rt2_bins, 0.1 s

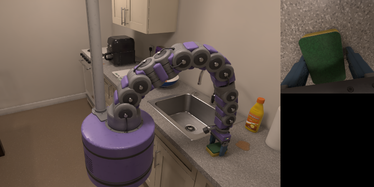R 481 -229 927, 0 0 -100, 25 97 0, 74. Base. Camera -330 -684 1674, 49 74 -45, 84 -54 2

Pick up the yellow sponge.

0 128 128 128 128 128 128 140 128 128 128
